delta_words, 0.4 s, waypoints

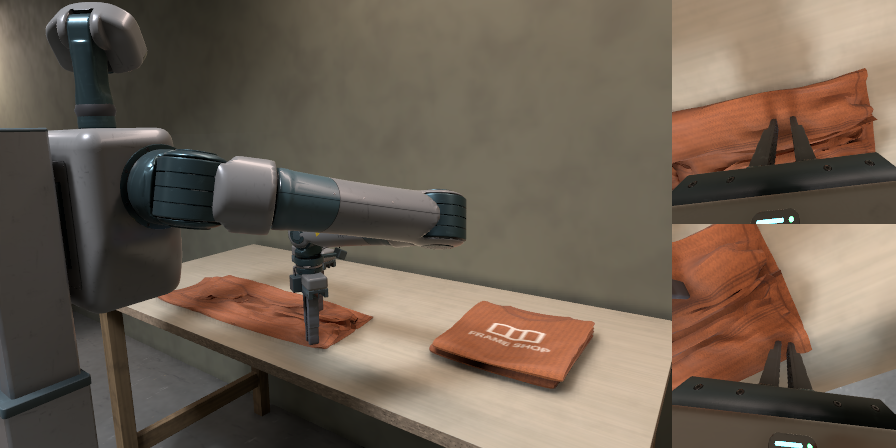R -71 487 1082, 0 100 0, 35 0 -94, 11. L -73 478 1276, 0 100 0, 71 1 -70, 23. Base. Camera 503, -1 19 98, 100 3 0

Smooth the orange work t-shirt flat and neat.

R up 8 tipaway 0 open 4 L down 9 tipaway 0 B500500500
